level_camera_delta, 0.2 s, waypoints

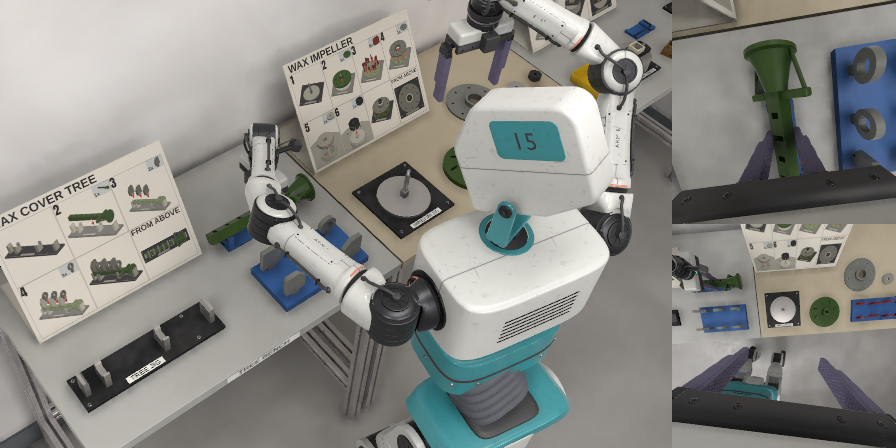R 360 1165 1373, 0 100 0, 89 0 46, 128. L -65 1589 1358, 0 100 0, 64 0 -77, 36. Base. Camera 1631, 6 77 64, 100 -7 0

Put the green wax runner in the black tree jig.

R500500500 L500483500500500500490 B500500500
